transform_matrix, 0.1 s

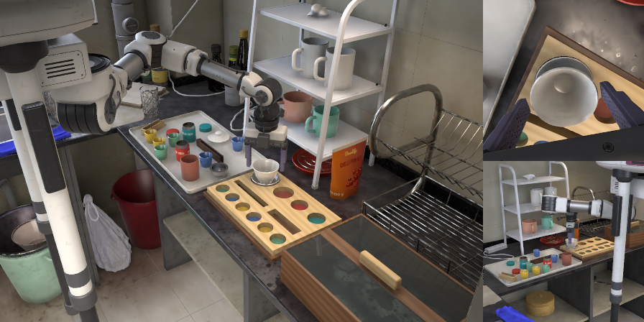R 702 -41 78, 0 0 -100, 67 -75 0, 89. Base. Camera 14 -985 784, 46 72 -51, 84 -54 -1
matrix: 0.746 0.666 -0.003 0.702 0.666 -0.746 -0.003 -0.041 -0.005 0.000 -1.000 0.078; gripper: 0.089
base: 0.000 0.000 0.000

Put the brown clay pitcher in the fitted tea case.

matrix: 0.743 0.670 -0.003 0.688 0.670 -0.743 -0.003 -0.028 -0.005 0.000 -1.000 0.110
